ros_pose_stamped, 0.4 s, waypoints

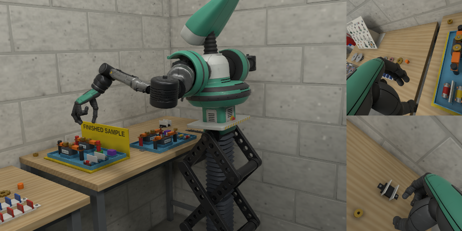R 437 -303 191, 0 0 -100, 100 -1 0, 24, tips 15 20 124, 15 74 126, 7 44 74, -10 40 66, -22 39 59. L 313 500 223, 0 0 -100, -71 -71 0, 36, tips 15 -21 125, 23 -72 126, 7 -72 126, -10 -40 66, -22 -39 59. Base. Camera -762 1319 502, 60 -78 -20, -80 -60 -3
right_pose: {position: {x: 0.4367, y: -0.3031, z: 0.1912}, orientation: {x: 0.711, y: 0.703, z: 0.001, w: 0.000}}
right_gripper: {position: 0.0243}
right_thumb: {thumb_x: 0.0147, thumb_y: 0.0195, thumb_z: 0.1243}
right_index: {index_x: 0.0149, index_y: 0.0740, index_z: 0.1257}
right_middle: {middle_x: 0.0067, middle_y: 0.0436, middle_z: 0.0742}
right_ring: {ring_x: -0.0100, ring_y: 0.0404, ring_z: 0.0661}
right_little: {little_x: -0.0215, little_y: 0.0391, little_z: 0.0595}
left_pose: {position: {x: 0.3128, y: 0.4997, z: 0.2230}, orientation: {x: 0.924, y: -0.383, z: -0.001, w: 0.002}}
left_gripper: {position: 0.0360}
left_thumb: {thumb_x: 0.0148, thumb_y: -0.0212, thumb_z: 0.1246}
left_index: {index_x: 0.0235, index_y: -0.0720, index_z: 0.1256}
left_middle: {middle_x: 0.0066, middle_y: -0.0724, middle_z: 0.1258}
left_ring: {ring_x: -0.0099, ring_y: -0.0404, ring_z: 0.0658}
left_little: {little_x: -0.0216, little_y: -0.0390, little_z: 0.0594}
base: {forward: 0.0000, left: 0.0000, turn_left: 0.000}

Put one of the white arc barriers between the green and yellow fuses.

right_pose: {position: {x: 0.4363, y: -0.3037, z: 0.1913}, orientation: {x: 0.711, y: 0.703, z: 0.001, w: 0.000}}
right_thumb: {thumb_x: 0.0147, thumb_y: 0.0197, thumb_z: 0.1244}
right_index: {index_x: 0.0148, index_y: 0.0738, index_z: 0.1257}
right_middle: {middle_x: 0.0066, middle_y: 0.0437, middle_z: 0.0744}
right_ring: {ring_x: -0.0100, ring_y: 0.0401, ring_z: 0.0658}
right_little: {little_x: -0.0209, little_y: 0.0392, little_z: 0.0589}
left_pose: {position: {x: 0.3124, y: 0.4991, z: 0.2234}, orientation: {x: 0.924, y: -0.383, z: -0.001, w: 0.002}}
left_gripper: {position: 0.0359}
left_thumb: {thumb_x: 0.0150, thumb_y: -0.0209, thumb_z: 0.1246}
left_index: {index_x: 0.0234, index_y: -0.0720, index_z: 0.1256}
left_middle: {middle_x: 0.0066, middle_y: -0.0728, middle_z: 0.1258}
left_ring: {ring_x: -0.0100, ring_y: -0.0401, ring_z: 0.0652}
left_little: {little_x: -0.0216, little_y: -0.0391, little_z: 0.0596}
base: {forward: -0.0031, left: 0.0089, turn_left: -0.234}
